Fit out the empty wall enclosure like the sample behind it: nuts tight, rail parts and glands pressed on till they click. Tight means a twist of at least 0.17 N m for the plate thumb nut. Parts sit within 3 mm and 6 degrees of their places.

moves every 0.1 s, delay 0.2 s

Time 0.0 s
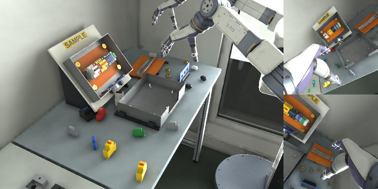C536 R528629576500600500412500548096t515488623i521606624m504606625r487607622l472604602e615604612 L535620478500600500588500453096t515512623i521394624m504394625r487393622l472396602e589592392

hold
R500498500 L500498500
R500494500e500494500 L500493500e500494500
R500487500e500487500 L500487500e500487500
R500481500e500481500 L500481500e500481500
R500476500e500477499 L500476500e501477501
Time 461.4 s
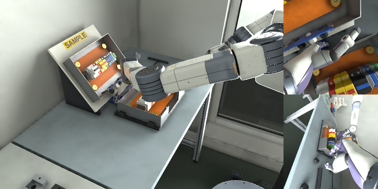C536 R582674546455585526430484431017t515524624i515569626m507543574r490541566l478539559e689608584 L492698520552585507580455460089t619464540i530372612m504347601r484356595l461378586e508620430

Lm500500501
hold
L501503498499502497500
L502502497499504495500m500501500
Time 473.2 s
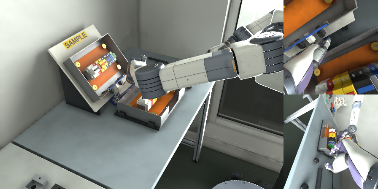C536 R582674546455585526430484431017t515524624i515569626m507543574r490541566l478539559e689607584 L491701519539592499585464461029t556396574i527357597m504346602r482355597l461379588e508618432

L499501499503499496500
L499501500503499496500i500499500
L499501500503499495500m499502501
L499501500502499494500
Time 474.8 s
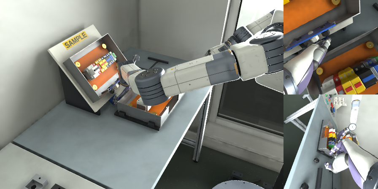C536 R582674546455585526430484431017t515524624i515569626m507543574r490541566l478539559e689607584 L491698516553585504575455452029t556396574i527357597m504347603r482353596l461379588e508620427

L503503496498506495500m501502502r500504505e500499504
L503503496498506496500m501500500
L502504496499507496500r500505506
L502504496499507496500r501506507l500501501
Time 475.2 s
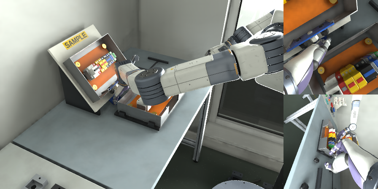C536 R582674546455585526430484431017t515524624i515569626m507543574r490541566l478539559e689608584 L491697515555584499570453447029t556396574i527357596m504347602r482353595l461379588e508619427

L502504496499507496500l499498497
L502504496498507496500r501506507
L502504496498506496500
L503504497498506496500
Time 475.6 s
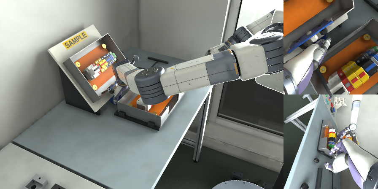C536 R582674546455585526430484431017t515524624i515569626m507543574r490541566l478539559e689608584 L491697513555583495566453441029t556396574i527357596m505347602r482354596l461380589e508619427

L503504496498507496500
L502504496498507496500
L502504496498507496500
L502504497498507496500m499501501r500505505
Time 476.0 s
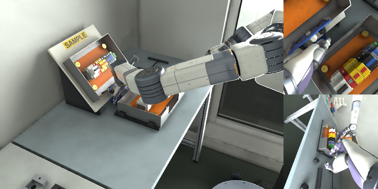C536 R582674546455585526430484431017t515524624i515569626m507543574r490541566l478539559e689608584 L490697511555583490560452436029t556396574i527357596m505346602r483354597l460379588e508619428

L502504497498507496500
L502505497498506496500r500505505
L503505497498504496500m500502501r501505505
hold
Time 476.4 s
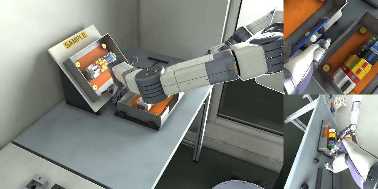C536 R582674546455585526430484431017t515524624i515569626m507543574r490541566l478539559e689608584 L489696510555582485554451432030t556396574i527357596m504346601r482355597l460379588e508619429

Lm500502502
Lm500500501
Lr501505506
L504504501497499499500m500501502
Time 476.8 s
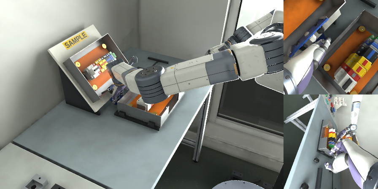C536 R582674546455585526430484431017t515524624i515569626m507543574r490541566l478539559e689608584 L489696510555582484553451431029t556396574i527357596m504347601r482355597l460379588e508619429

L505503503495497502500
L504502505494496504500m500502502
L504502505494496505500r500504504
L503502504496495504500r500504503
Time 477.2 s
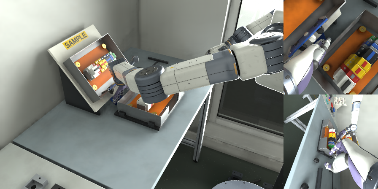C536 R582674546455585526430484431017t515524624i515569626m507543574r490541566l478539559e689608584 L490697510553583484556451433029t556396574i527357596m504347602r483356599l460379588e508619429

L502503504498494504500
L502503504499494504500r499501501
L502503504500493504500m500499499r498498498e499496502
L501503505500493504500r498497497
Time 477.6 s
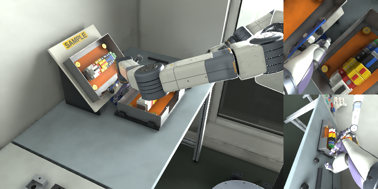C536 R582674546455585526430484431017t515524624i515569626m507543574r490541566l478539559e689608584 L491697512547586483565453440029t556396574i527357596m504348603r484361603l460379588e508617431

L500503505501493505500m500499499l500501501
L501504505501494504500r500497497l500498497
L501503505502494504500r500497497
L501503505502494504500
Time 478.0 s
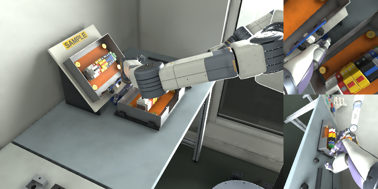C536 R582674546455585526430484431017t515524624i515569626m507543574r490541566l478539559e689607584 L491699515542590489575459448029t556396574i527357596m505347603r482358600l461380589e507617431

L500503505501493503500
L500504506501493503500
L500504505502494503500
L500502503501497502500
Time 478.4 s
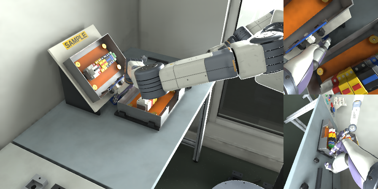C536 R582674546455585526430484431017t515524624i515569626m507543574r490541566l478539559e689607584 L491700517539592494580463454029t556396574i527357596m504347602r482355597l461379588e508617431

L500501501500499501500
Lm500499499
hold
hold
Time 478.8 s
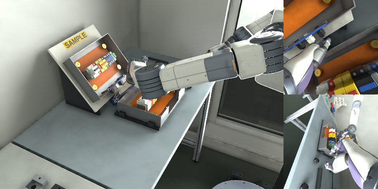C536 R582674546455585526430484431017t515524624i515569626m507543574r490541566l478539559e689607584 L491701518536593497584467458029t556396574i527357597m504347602r482355597l461379588e508618432

L500500500501499498500
L500499500503498496500
L499499500503497495500
L499500501503497494500i500501501
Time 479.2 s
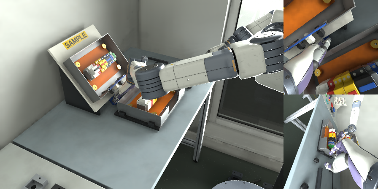C536 R582674546455585526430484431017t515524624i515569626m507543574r490541566l478539559e689607584 L491701518537593499584465458030t556396574i527357596m504346601r482355597l461379588e508618431

L499500501503498494500i500501502m499501501
L499501500503498494500
L500502501503498494500i500499499m499502502
L500502500503498494500m499502503
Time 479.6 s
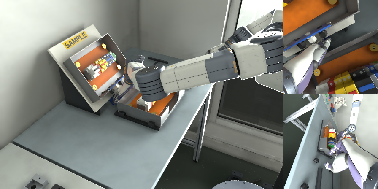C536 R582674546455585526430484431017t515524624i515569626m507543574r490541566l478539559e689607584 L491700519544590505583462459030t556396574i527358598m505345600r482355597l461379588e508619430

L500502498501501494500m499503503r501501501
L500502496499505494500m499503504
L501502496498506495500m499504505
L502502496498507495500i500499499r501502502
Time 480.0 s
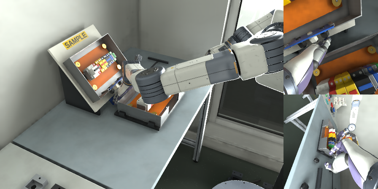C536 R582674546455585526430484431017t515524624i515569626m507543574r490541566l478539559e689607584 L491699519548587509582460459030t556396574i527358598m504344599r482354596l461379588e508619428

L503502495499507495500i500499499m500503504
L503502495499507495500m501504505r500502503
L503502495498506495500r500502503
L502502496498506495500m500503503
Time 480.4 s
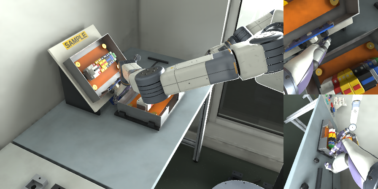C536 R582674546455585526430484431017t515524624i515569626m507543574r490541566l478539559e689607584 L491698517551586504577457453031t556396574i527356597m504344599r483355596l461379588e508619428

L502502496498507495500m500502502
L502502496498507496500m500502502r499503504
L502502496498507496500m500504503
L502503495498508496500r500505505
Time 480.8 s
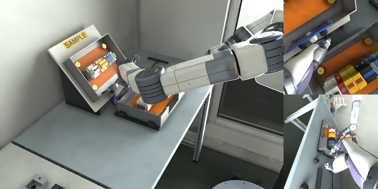C536 R582674546455585526430484431017t515524624i515569626m507543574r490541566l478539559e689607584 L491698515554584498571454447030t556396574i527356596m504346602r483353595l461379588e508619428

L502503495499508496500r500506506l500501501
L502503495498507496500m501502502r500505505l499498497
L502503495498507496500e499499507
L502503496498507496500
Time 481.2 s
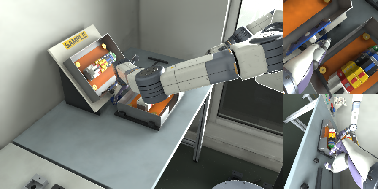C536 R582674546455585526430484431017t515524624i515569626m507543574r490541566l478539559e689607584 L491697513555583492565452441029t556396574i527356596m504348602r482354596l461380589e508619429

L501503496498507496500
L501503496498507496500m501501502
L501504496498508496500
L501504496498507496500m501502503r499505505
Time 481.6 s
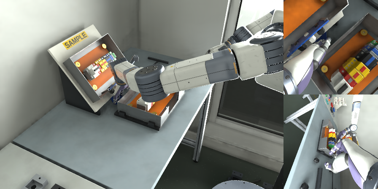C536 R582674546455585526430484431017t515524624i515569626m507543574r490541566l478539559e689607584 L490697512555583487559451436029t556396574i527356596m504348602r482355597l460379588e508618430

L502504497498505496500
hold
Lr500505505
hold
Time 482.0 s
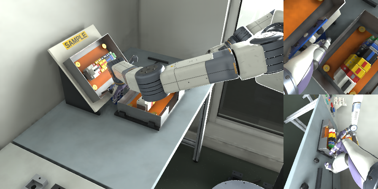C536 R582674546455585526430484431017t515524624i515569626m507543574r490541566l478539559e689607584 L490696510555582482553450432029t556396574i527356596m504347602r482355597l460379588e508618431

L504505499r500505506
Lm501501502
L504505500497501497500
L504504502496499500500m501501501r500504505
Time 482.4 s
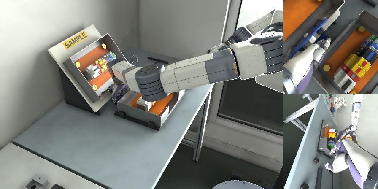C536 R582674546455585526430484431017t515524624i515569626m507543574r490541566l478539559e689607584 L490696510555582482553450431029t556396574i527356596m504348603r482356598l460379588e508618431

L504504503495497503500m501505505l500498497
L504503504495496504500r499503503
L504503504496495504500m501499498r499503503
L504503503498495504500m500497496
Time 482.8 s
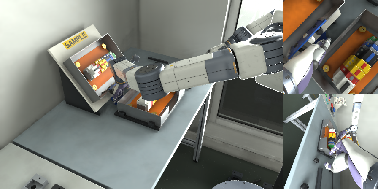C536 R582674546455585526430484431017t515524624i515569626m507543574r490541566l478539559e689607584 L490696511551584481558451435028t556396574i527356596m505350607r483358601l461379588e508617431

L503504503499494504500m500496495r500498497
L501504503499494504500m500496494r500497496
L501504504500494504500m499496494r500499499
L501503504500494504500m498496493r500497497
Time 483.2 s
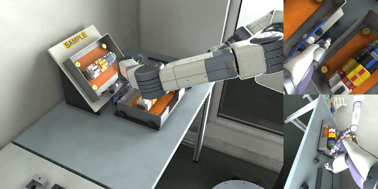C536 R582674546455585526430484431017t515524624i515569626m507543574r490541566l478539559e689607584 L491698513546587484566454441028t556396574i527356596m506350607r482359601l461380588e507617431

L501503504500494504500m498497493
L500503504501494504500m498496492
L501503504502494504500m499500498
L501504504502494504500m500499499
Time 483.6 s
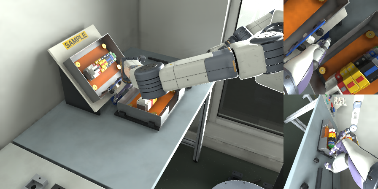C536 R582674546455585526430484431017t515524624i515569626m507543574r490541566l478539559e689607584 L491699515542590488574458447029t556396574i527356596m505347603r482355598l461380588e508617431

L500503505502494504500m500499501
L500504505502494503500m500497498e500499503
L500503504501494503500m500499499
Lm500501501
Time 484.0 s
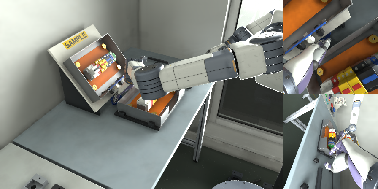C536 R582674546455585526430484431017t515524624i515569626m507543574r490541566l478539559e689607584 L491700517538592494580464452030t556396574i527356596m504346601r482355598l461379588e508618431

Lm500501502
L499500500
Lm499502502
L500500500m499501501
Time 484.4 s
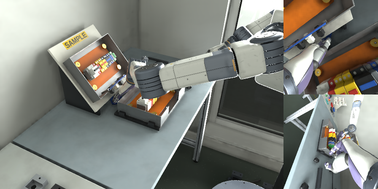C536 R582674546455585526430484431017t515524624i515569626m507543574r490541566l478539559e689607584 L491701518536593497583466456030t556396574i527356596m505345601r482355598l461379588e508617432

L502498500499500499500m499500500
L504496500498500497500m499501500
L504495500498500496500
L503496500497499495500
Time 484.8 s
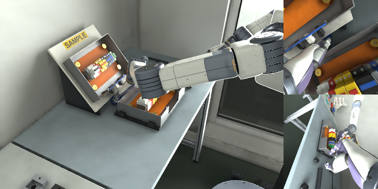C536 R582674546455585526430484431017t515524624i515569626m507543574r490541566l478539559e689607584 L492700518536593496583466457030t556396574i527356596m504346602r482355598l461379588e508617432

L501498500497499496500m501499500
L499501501
L498504501501500501500
L498505500503501503500
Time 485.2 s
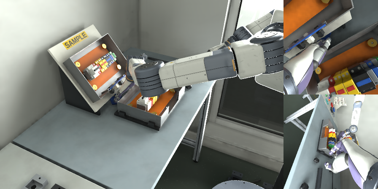C536 R582674546455585526430484431017t515524624i515569626m507543574r490541566l478539559e689607584 L493699518542591493581459459030t556396574i527356596m504346602r482355598l461379588e508617434

L497505498503501505500m500499499
L497505499503500505500
hold
hold
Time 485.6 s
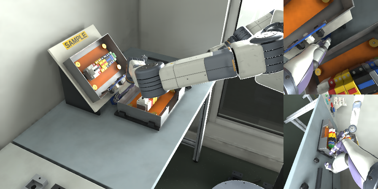C536 R582674546455585526430484431017t515524624i515569626m507543574r490541566l478539559e689607584 L492701518538592495583464457030t556396574i527356596m505346602r482355598l461379588e508617432

L500500500m499501500
hold
L500500500500500499500
L500500500501500497500m500500501
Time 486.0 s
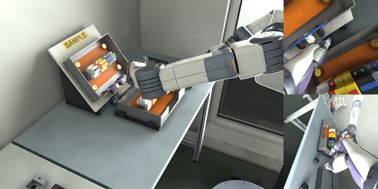C536 R582674546455585526430484431017t515524624i515569626m507543574r490541566l478539559e689607584 L491701518536593497584467457030t556396574i527356596m505346601r482355598l461379588e508618432

L500500500503499496500m500501502
L499500499504499495500m501501502l500501501
L499500499503499495500l499498497
L500501500503499495500m500502502
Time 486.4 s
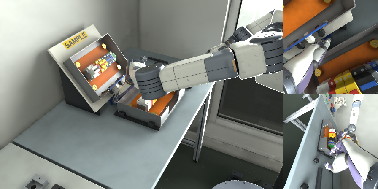C536 R582674546455585526430484431017t515524624i515569626m507543574r490541566l478539559e689607584 L491701518539592500583465456030t556396574i527356596m504345601r482355597l461379588e508618430

L500501500503499494500m500504504
L500502499503499494500m500503503
L500502499502500494500m500503502
L501503498500502494500r500501501
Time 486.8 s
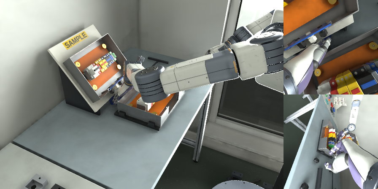C536 R582674546455585526430484431017t515524624i515569626m507543574r490541566l478539559e689607584 L491700518544590505581463456030t556396574i527356596m504345600r482355597l460380588e508619429

L501502497499504494500m500503503l500498497
L501502496499505495500m500503503
L501502496498506495500r500503503
L501501496498506495500m500503504r500503504
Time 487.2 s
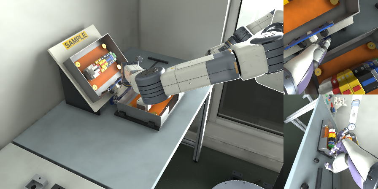C536 R582674546455585526430484431017t515524624i515569626m507543574r490541566l478539559e689607584 L491699517548587506578460453031t556396574i527356596m504344598r482353595l461379588e508619427

L502501496498506494500m500504505r500504504
L502501496498506494500m500504505r500504504
L502502495498506495500m500503504
L502502495498506496500m500503504
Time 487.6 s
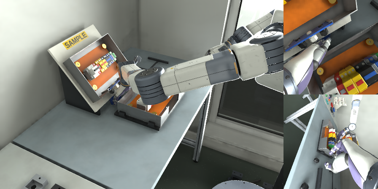C536 R582674546455585526430484431017t515524624i515569626m507543574r490541566l478539559e689607584 L491699516551586502574457448030t556396574i527356596m504346600r482353595l461380588e508619427

L502502495498506496500m500502503
L501502495497506496500
L501502496497506496500r499504505
L501503496498507496500m500501501
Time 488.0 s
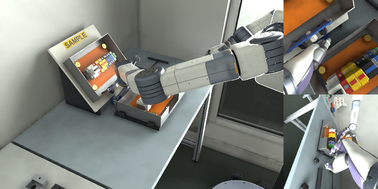C536 R582674546455585526430484431017t515524624i515569626m507543574r490541566l478539559e689607584 L491698514553585496568455443030t556396574i527356596m504347602r483354595l461380588e508619427

L502503495498507496500r499505506
L502503495498506496500
L502503496498506495500m501503502r499506506
L501503496497507495500m501503503r499506506
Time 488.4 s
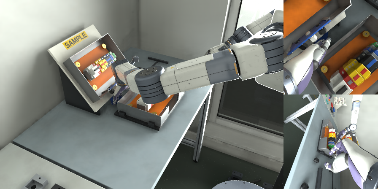C536 R582674546455585526430484431017t515524624i515569626m507543574r490541566l478539559e689607584 L490697512554584490563453438030t556396574i527356596m504346601r483354596l461380588e508619428

L501503496497507496500
L502503496497507495500m501503504r499506507e501499508
L502503496498506495500m502503503
L502504497
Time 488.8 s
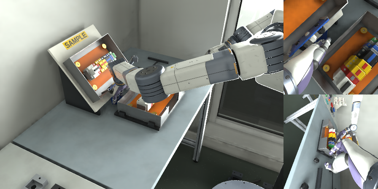C536 R582674546455585526430484431017t515524624i515569626m507543574r490541566l478539559e689607584 L490697510554583485556451434030t556396574i527356596m504347602r482355597l461379588e508619429

Lm502502502r500505505
Lm501502503r500504504
hold
L504505499497500498500m501501502
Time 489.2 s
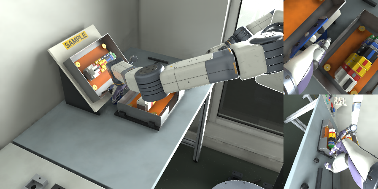C536 R582674546455585526430484431017t515524624i515569626m507543574r490541566l478539559e689607584 L489696510555582482553450431029t556396574i527356596m504348603r483356598l461379588e508618430

L504505501496499500500m501501501
L505504503495497502500
L505503505495496504500m501502502r498503503
L504503505496495505500m501501501
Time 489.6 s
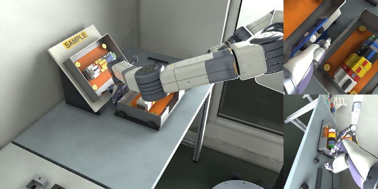C536 R582674546455585526430484431017t515524624i515569626m507543574r490541566l478539559e689607584 L489696510553583482554450432029t556396574i527356596m505347603r483356599l461379588e508618430

L503503505497494504500
L502503505499494504500m500500499r499500500
L502503504500494504500
L502503504500494504500m499499498r499499499
